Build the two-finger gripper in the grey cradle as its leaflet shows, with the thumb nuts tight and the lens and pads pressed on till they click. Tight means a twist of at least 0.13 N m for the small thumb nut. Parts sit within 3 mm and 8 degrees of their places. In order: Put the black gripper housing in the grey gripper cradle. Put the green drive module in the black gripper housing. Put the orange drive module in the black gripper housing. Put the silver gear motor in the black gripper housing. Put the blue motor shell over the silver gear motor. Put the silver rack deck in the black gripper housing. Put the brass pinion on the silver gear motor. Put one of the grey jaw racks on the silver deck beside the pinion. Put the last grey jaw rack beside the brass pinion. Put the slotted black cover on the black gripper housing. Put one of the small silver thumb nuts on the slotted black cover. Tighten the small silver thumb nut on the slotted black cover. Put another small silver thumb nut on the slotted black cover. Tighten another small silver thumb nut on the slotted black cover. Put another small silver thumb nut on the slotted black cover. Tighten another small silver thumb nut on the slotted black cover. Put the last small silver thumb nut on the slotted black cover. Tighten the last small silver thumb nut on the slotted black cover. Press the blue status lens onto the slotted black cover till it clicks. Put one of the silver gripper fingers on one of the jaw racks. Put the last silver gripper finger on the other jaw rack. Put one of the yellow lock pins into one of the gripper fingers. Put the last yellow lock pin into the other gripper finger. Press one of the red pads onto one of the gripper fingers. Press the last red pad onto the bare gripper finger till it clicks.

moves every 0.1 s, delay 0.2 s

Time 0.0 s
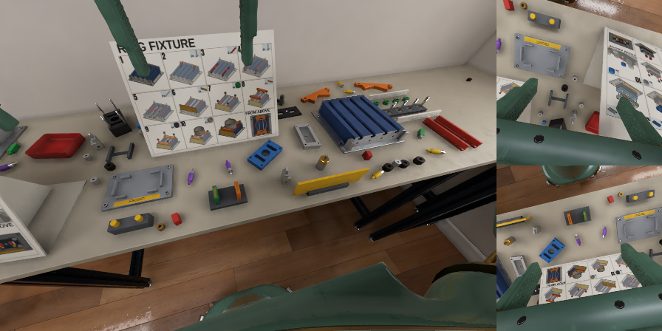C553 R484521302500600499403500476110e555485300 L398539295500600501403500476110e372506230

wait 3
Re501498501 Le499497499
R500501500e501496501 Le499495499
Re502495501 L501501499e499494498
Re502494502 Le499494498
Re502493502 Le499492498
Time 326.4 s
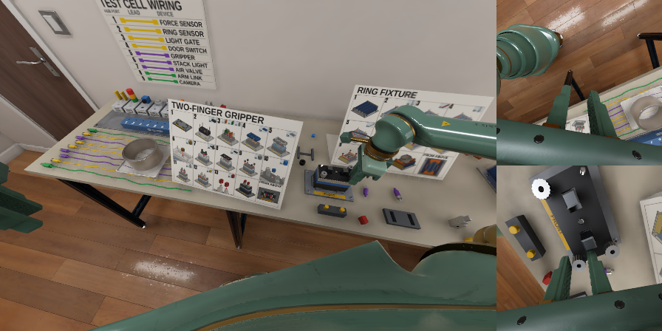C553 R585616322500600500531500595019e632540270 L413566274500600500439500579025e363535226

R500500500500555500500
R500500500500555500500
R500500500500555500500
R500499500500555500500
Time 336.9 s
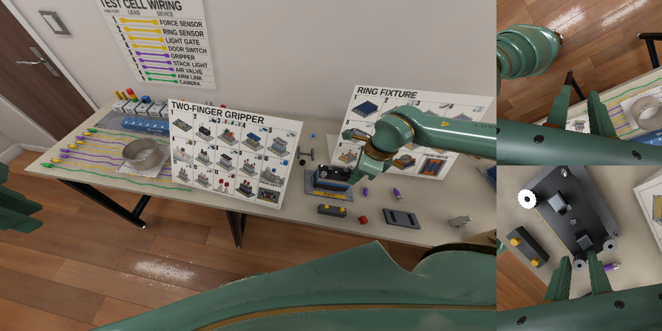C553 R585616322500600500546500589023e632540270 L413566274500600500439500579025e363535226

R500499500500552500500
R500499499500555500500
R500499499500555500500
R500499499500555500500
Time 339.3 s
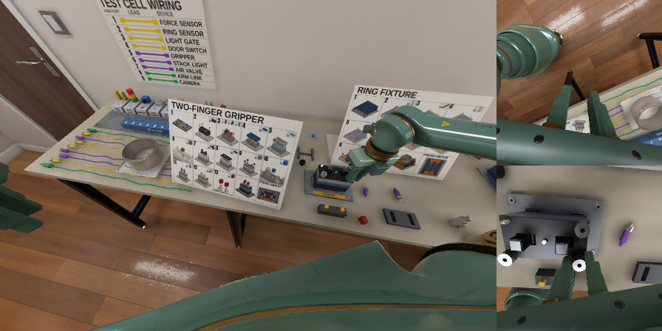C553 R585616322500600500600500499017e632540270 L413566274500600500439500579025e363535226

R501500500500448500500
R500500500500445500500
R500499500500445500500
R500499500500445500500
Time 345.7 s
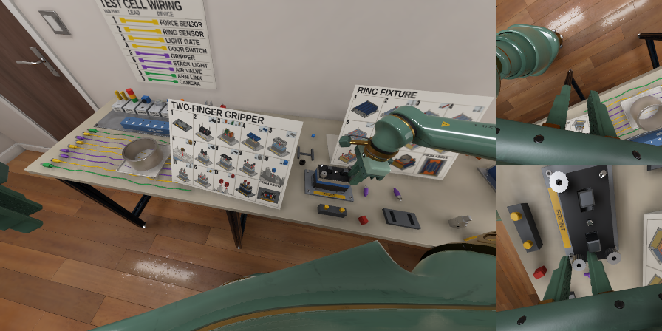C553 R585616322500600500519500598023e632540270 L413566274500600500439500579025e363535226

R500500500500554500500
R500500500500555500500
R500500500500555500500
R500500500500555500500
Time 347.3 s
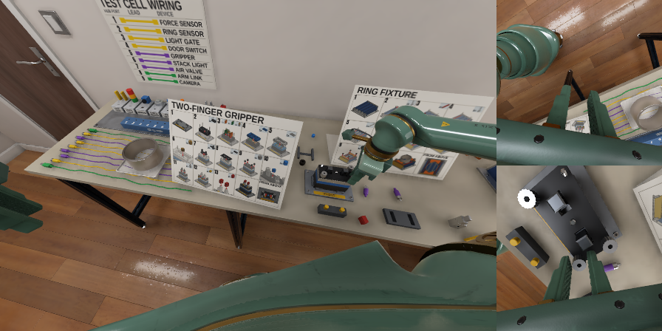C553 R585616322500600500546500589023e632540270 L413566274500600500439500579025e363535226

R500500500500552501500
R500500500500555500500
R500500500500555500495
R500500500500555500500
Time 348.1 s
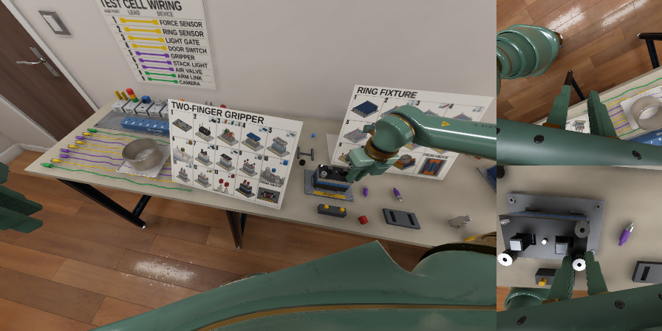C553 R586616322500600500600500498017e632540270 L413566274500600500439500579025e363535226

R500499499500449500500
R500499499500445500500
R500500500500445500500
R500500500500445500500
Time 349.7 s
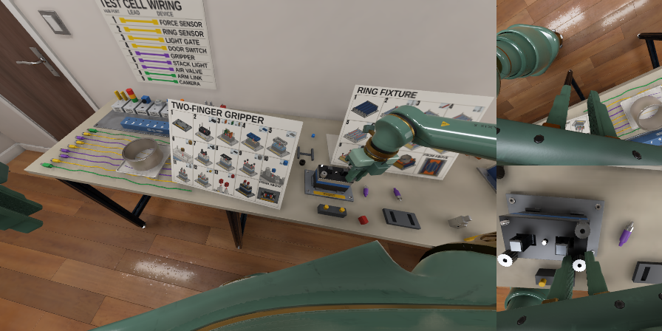C553 R586616322499600500600501499017e632540270 L413566274500600500439500579025e363535226

R500500500500448500500
R500500500500444500500
R500500500500445500500
R500500500500445500500
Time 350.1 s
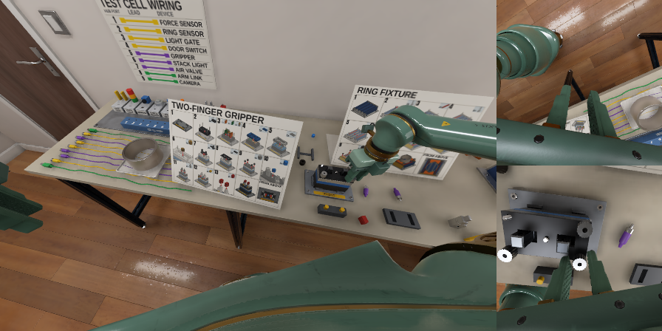C553 R585616322500600500597501525023e632540270 L413566274500600500439500579025e363535226

R500500500500445500500
R500499499500449500500
R500499499500468500500
R500500500500489500500
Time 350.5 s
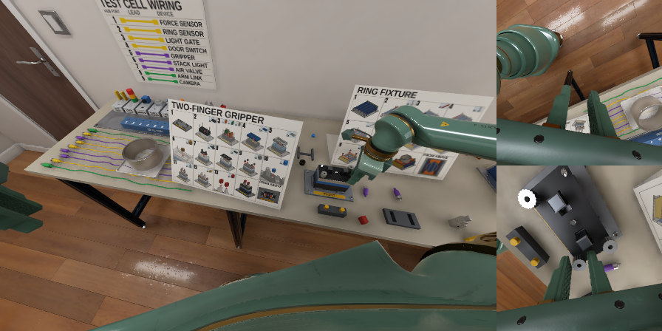C553 R585616322500600500546500589023e632540270 L413566274500600500439500579025e363535226

R500500500
hold
R500499500500504500489
R500499500500523500500
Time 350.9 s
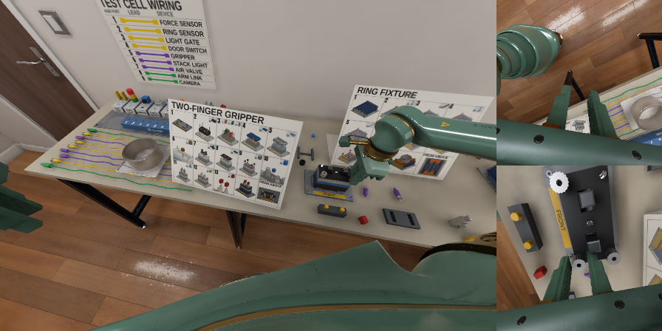C553 R585616322500600500519500598023e632540270 L413566274500600500439500579025e363535226

R500500500500544500500
R500500500500554500500
R500500500500555500494
R500499499500555500500
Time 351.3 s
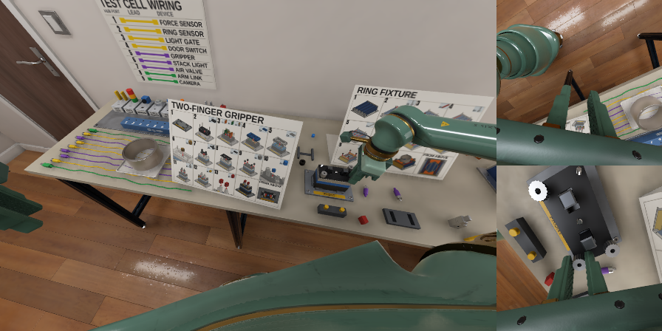C553 R585616322500600500551500586017e632540270 L413566274500600500439500579025e363535226

R500499499501555500500
R500499499500555500500
R499499499500547500515
R499499499500509500506
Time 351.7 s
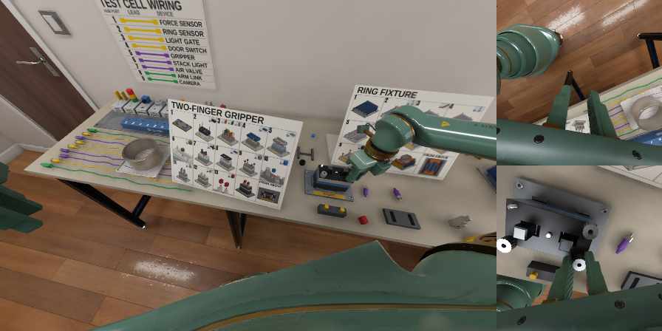C553 R586616322499600500598500519017e632540270 L413566274500600500439500579025e363535226

R500500500500467500500
R500500500500448500500
R500500500500445500500
R500499500500445500500
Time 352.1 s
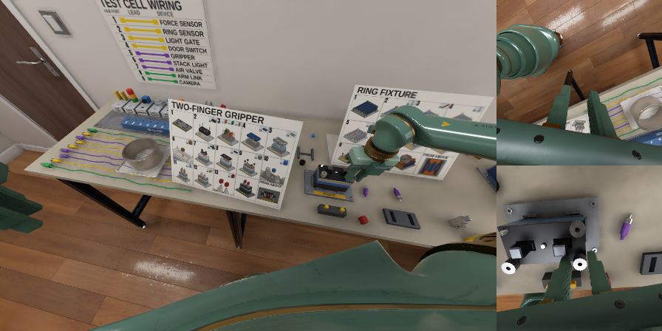C553 R585616322499600500600501504023e632540270 L413566274500600500439500579025e363535226

R500499499500445500500
R500500499500445500500
R500500500500452500489
R500500500500491500500
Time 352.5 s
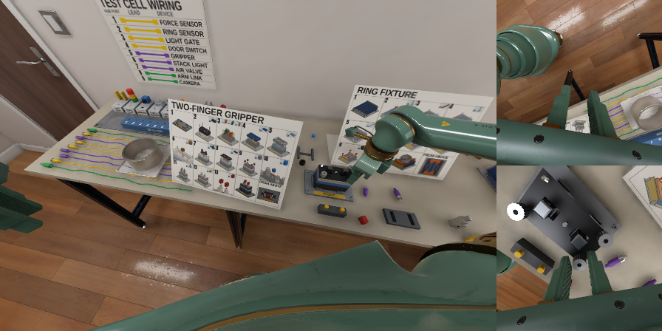C553 R585616322499600500564500577023e632540270 L413566274500600500439500579025e363535226

R500499500500533500500
R500500500500552500500
R500499500500555500500
R500499500500555500494
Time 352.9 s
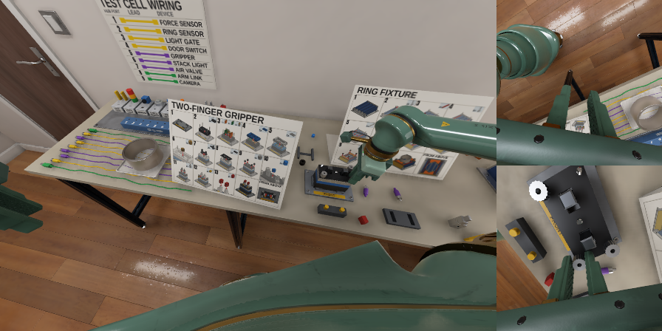C553 R585616322499600500551500586017e632540270 L413566274500600500439500579025e363535226

R500499499500555500500
R500499499500555500500
R500499499500548500515
R499499499500509500506
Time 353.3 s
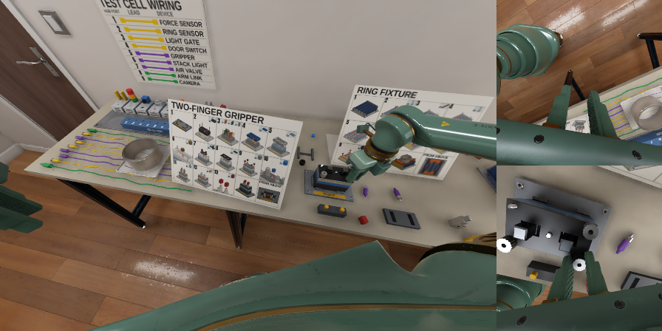C553 R585616322499600500598501520017e632540270 L413566274500600500439500579025e363535226

R500500500500467500500
R500500500500448500500
R500500500500445500500
R500499500500445500500
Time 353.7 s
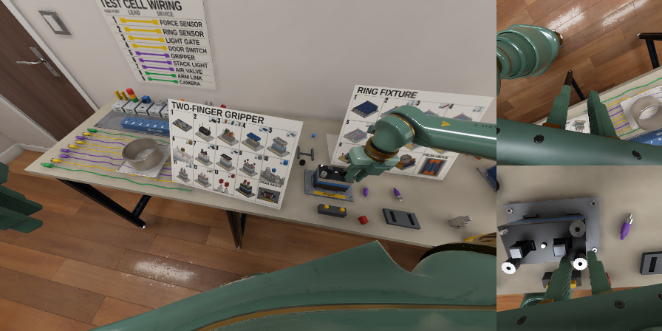C553 R585616322499600500600501504023e632540270 L413566274500600500439500579025e363535227

R500499499500445500500
R500500499500445500500
R500500500500453500489
R500500500500491500500
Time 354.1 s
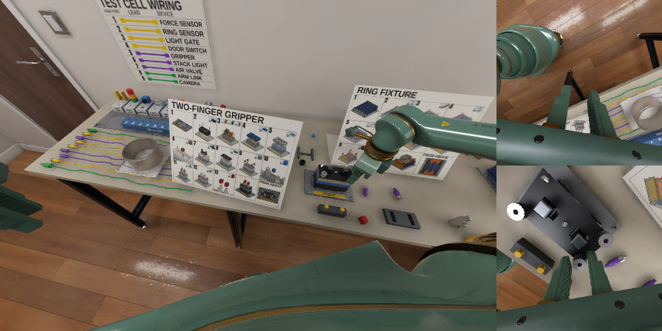C553 R585616322499600500563500577023e632540270 L413566274500600500439500579025e363535226

R500500500500533500500
R500500500500552500500
R500500500500555500500
R500500500500555500494
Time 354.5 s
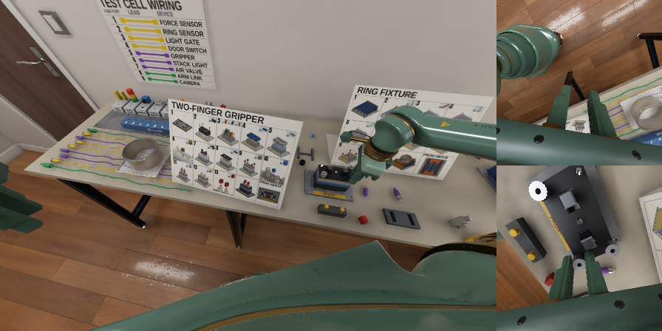C553 R585616322499600500551500586017e632540270 L413566274500600500439500579025e363535226

R500499499500555500500
R500499499500555500500
R500499499500550500515
R499499499500524500506
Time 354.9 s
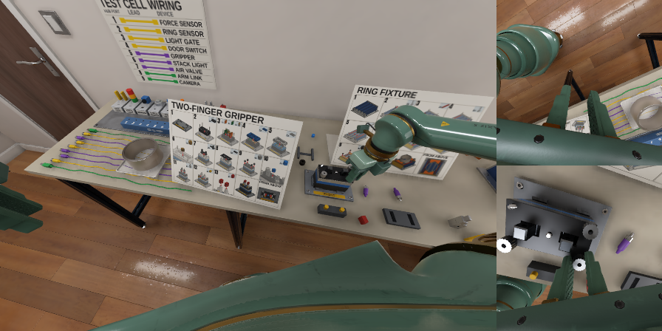C553 R585616322499600500598501519017e632540270 L413566274500600500439500579025e363535226

R499499499500497500500
R500500500500484500500
R501500500500481500500
R500500500500481500500
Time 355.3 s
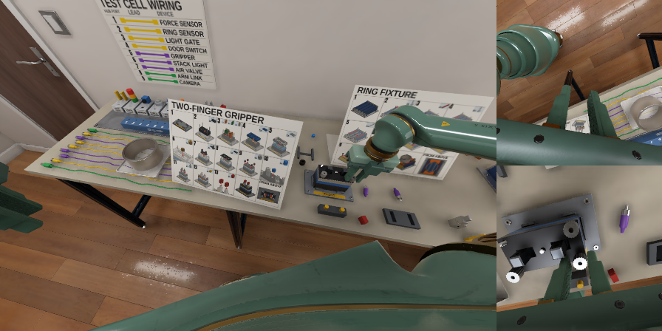C553 R585616322499600500598501481023e632540270 L413566274500600500439500579025e363535227

R500500500500479500500
R500499500500466500500
R500499500500453500500
R500500500500446500500
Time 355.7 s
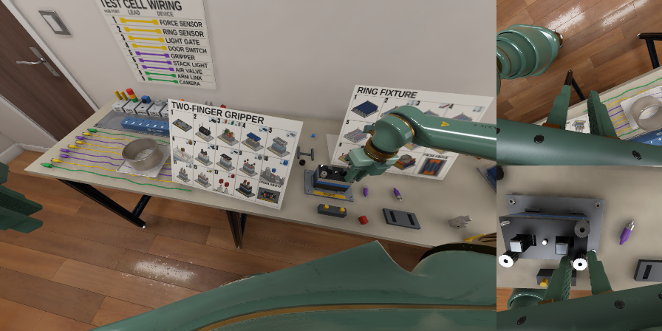C553 R585616322499600500600501507023e632540270 L413566274500600500439500579025e363535226

R500500499500445500500
R500500499500445500500
R500499500500449500500
R500499500500468500500
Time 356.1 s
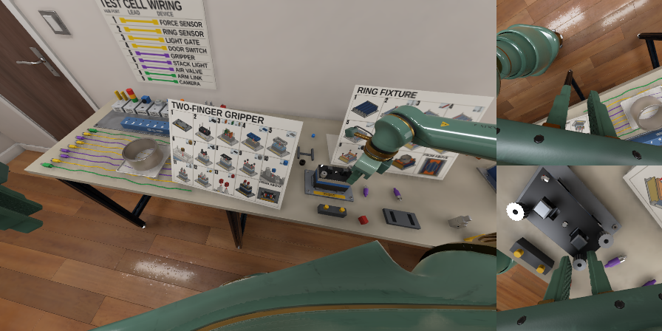C553 R585616322500600500563500577023e632540270 L413566274500600500439500579025e363535226

hold
hold
hold
R500500500500523500489
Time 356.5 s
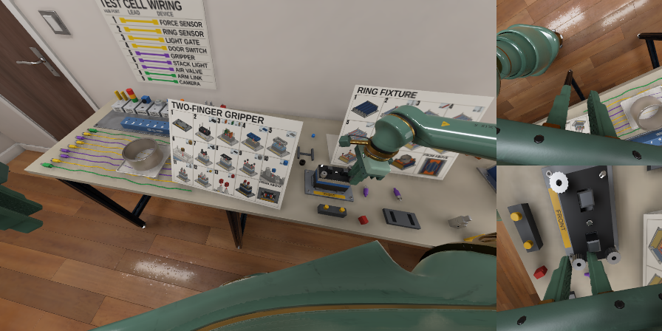C553 R585616322500600500519500598023e632540270 L413566274500600500439500579025e363535226

R500500500500547500500
R500500500500555500500
R500500500500555500500
R500500499501555500500
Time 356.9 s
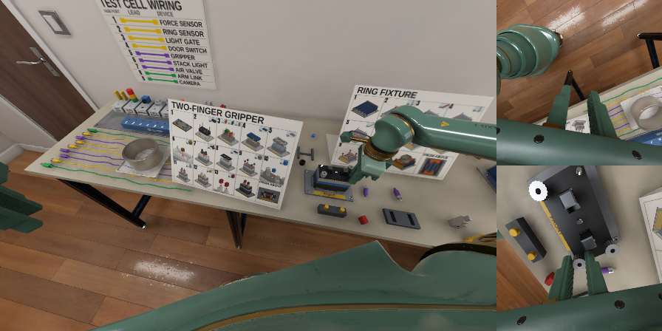C553 R585616322500600500551500586017e632540270 L413566274500600500439500579025e363535226

R500500499501552500494
R500500500499478500500
hold
hold
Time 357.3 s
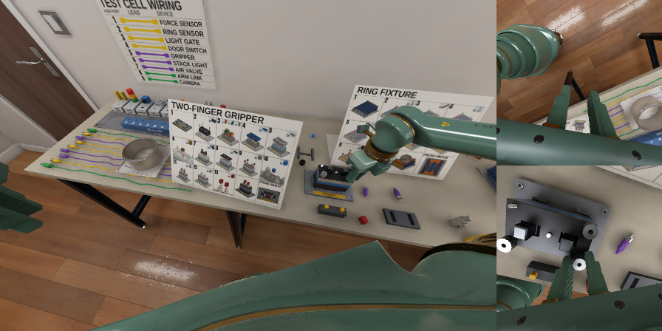C553 R586616322500600500598500521017e632540270 L413566274500600500439500579025e363535226

hold
R500499500
R500499500501501500514
R500499500501501500506
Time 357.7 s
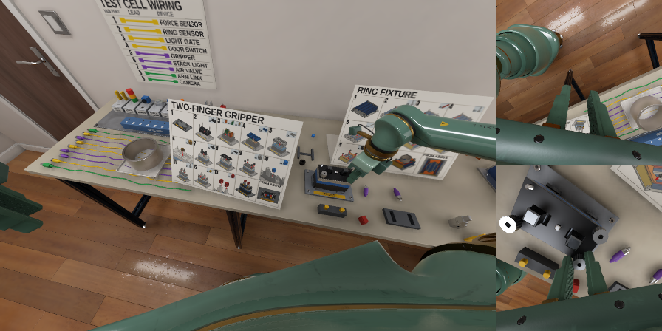C553 R586616322500600499583501556017e632541270 L413566274500600500439500579025e363535227

R500500499500500500500
hold
R500500500500488500500
R500499500500468500500
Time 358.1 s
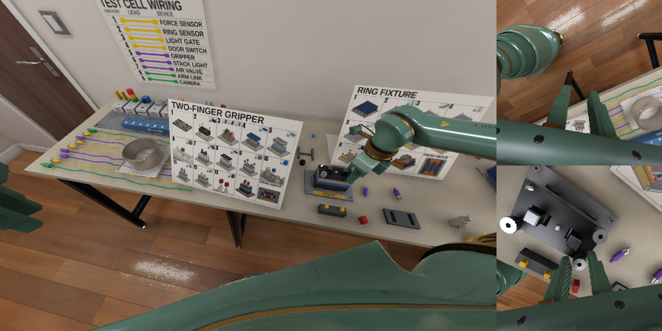C553 R586616322500600500583500556023e632540270 L413566274500600500439500579025e363535226

R500499500500453500500
R500500500499449500500
R500500500499460500500
R500500500500481500500
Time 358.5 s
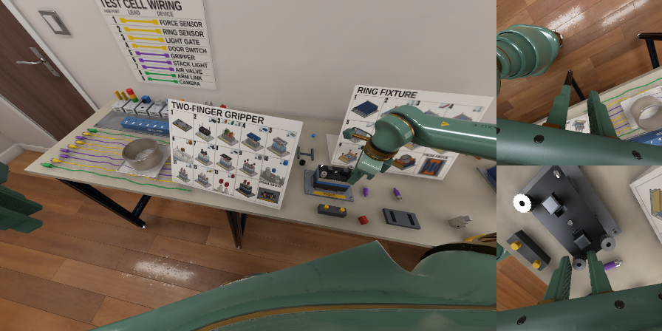C553 R585616322500600500553500585023e632540270 L413566274500600500439500579025e363535226

hold
hold
R500499499500500500477
hold
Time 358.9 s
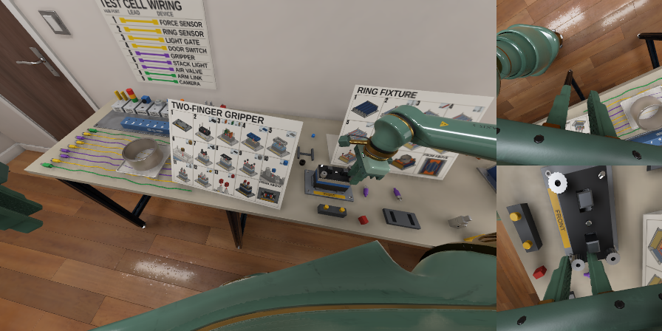C553 R585616323500600500519500598023e632541270 L413566274500600500439500579025e363535226

hold
hold
R500500500500507500500
R500500500500517500500
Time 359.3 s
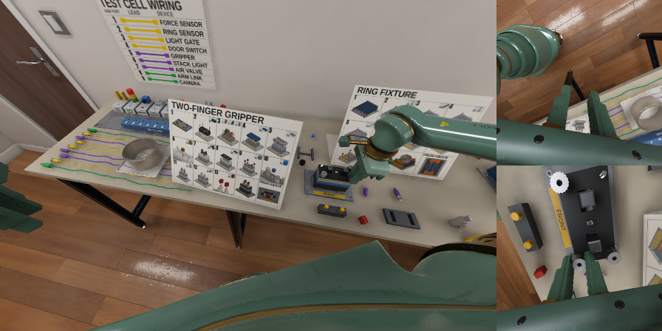C553 R585616322500600500519500598017e632541270 L413566274500600500439500579025e363535227

R500500500500524500500
R500500500500526500500
R500500500500526500500
R500500500500527500500
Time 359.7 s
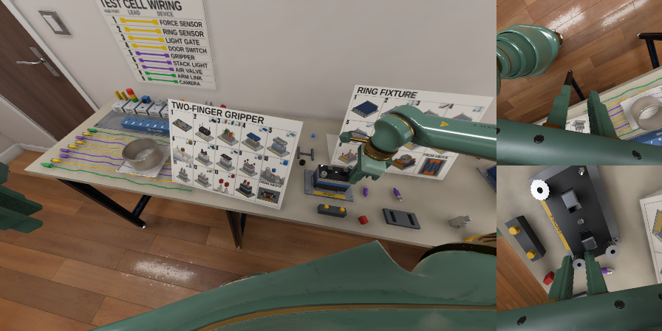C553 R585616322500600500544500590017e632541270 L413566274500600500439500579025e363535226

R500500500500527500500
R500500500500526500500
R500500500501520500500
R500500499501510500500
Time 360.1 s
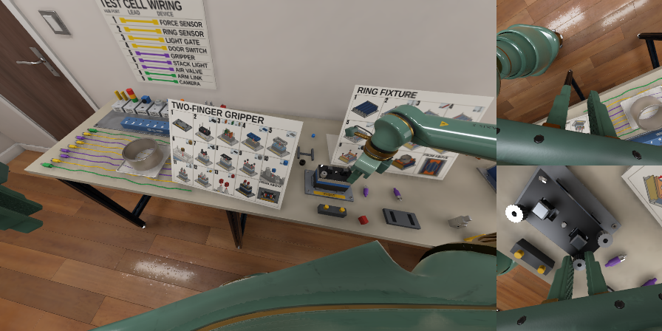C553 R585616322500600499576501565017e632541270 L413566274500600500439500579025e363535226

hold
hold
R500499499499500500515
R500499499499500500506
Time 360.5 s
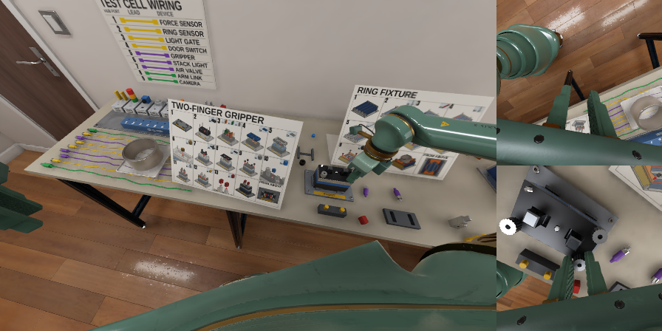C553 R585616322500600500584500554017e632540270 L413566274500600500439500579025e363535226

hold
R500500500
hold
hold
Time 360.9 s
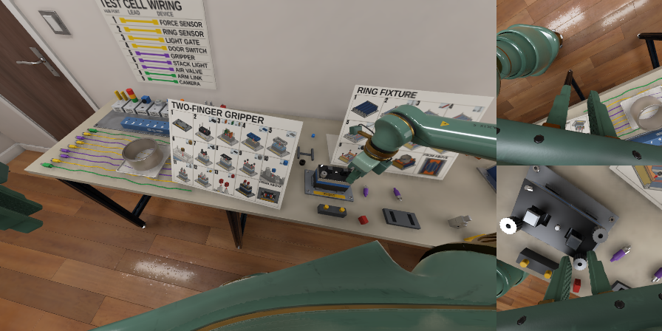C553 R585616322500600499584501554023e632541270 L413566274500600500439500579025e363535227

hold
R500499500501500500477
hold
hold
R500500499
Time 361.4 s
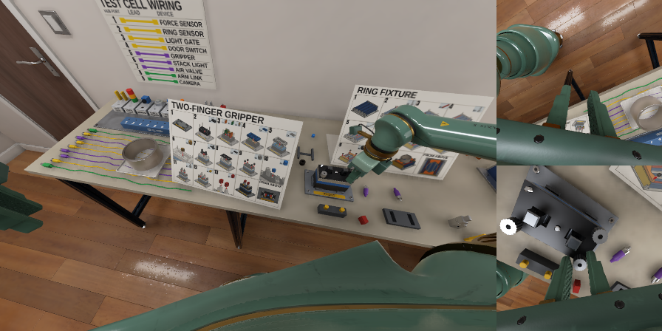C553 R585616323500600500584500554017e632541270 L413566274500600500439500579025e363535226

R500500499500504500500
R500500499500512500500
R500500499500517500500
R500500500500519500500
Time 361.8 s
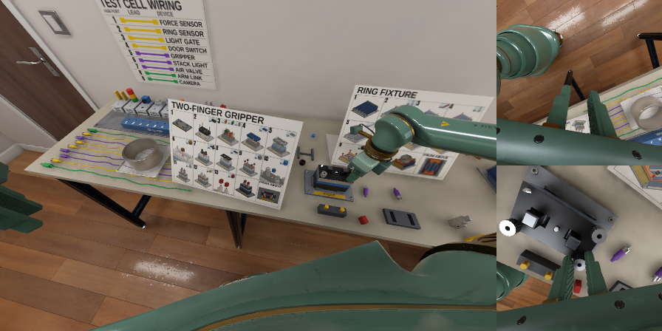C553 R585616322500600500586500550017e632540270 L413566274500600500439500579025e363535226

R500500500500499500500
hold
hold
hold
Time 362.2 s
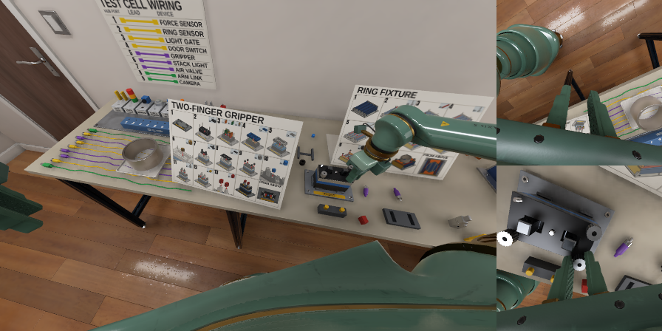C553 R585616322500600500591500541017e632541270 L413566274500600500439500579025e363535226

hold
R500499500500510500500
R500499500500520500500
R500500499500524500500
R500500499500524500500
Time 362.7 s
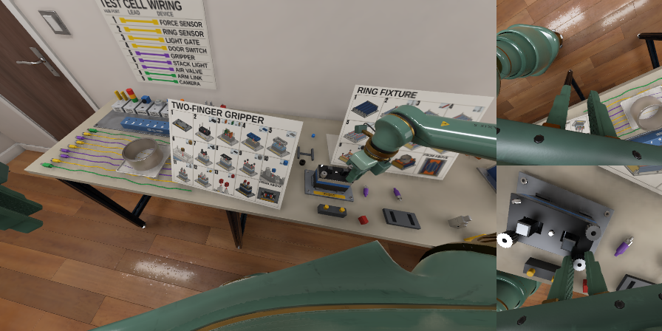C553 R585616322500600500594501533017e632540270 L413566274500600500439500579025e363535226

R500500499500524500500
R500499500500524500500
R500499500500524500500
R499499500501523500500
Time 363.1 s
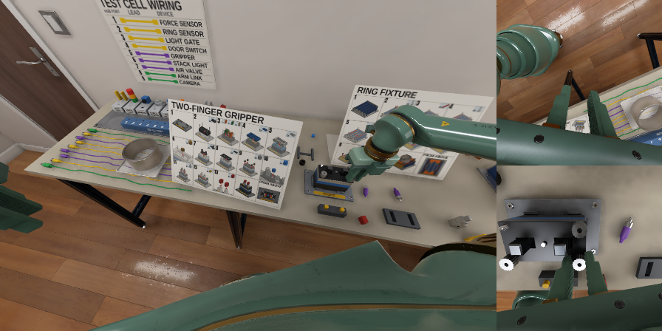C553 R586616322500600500600500497017e632540270 L413566274500600500439500579025e363535226

R499500499500514500500
R499500499500504500500
hold
R499500499500500500500
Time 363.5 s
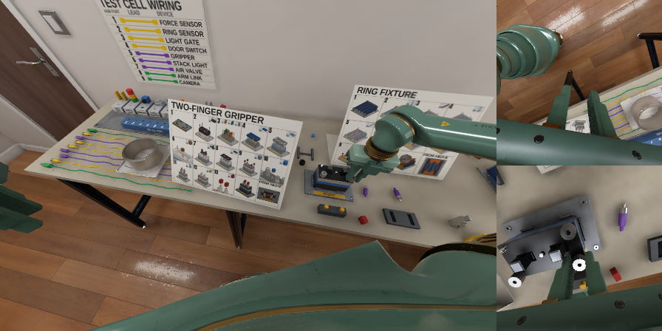C553 R586616322500600500596500471017e632540270 L413566274500600500439500579025e363535226

hold
R499500499500500500514
R499500500500499500508
hold
R500499500500500500500
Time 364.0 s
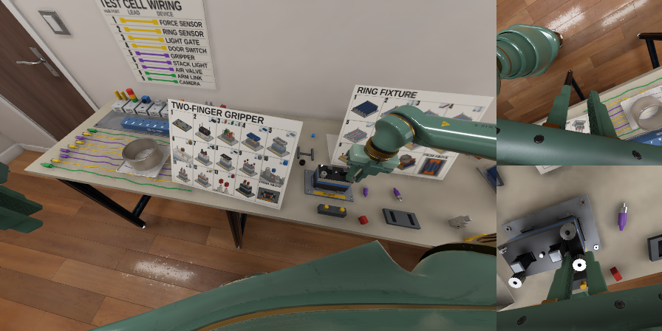C553 R585616322500600500596500471030e632540270 L413566274500600500439500579025e363535226

R501497499
R500486499
R499475501
R494476507500498500500
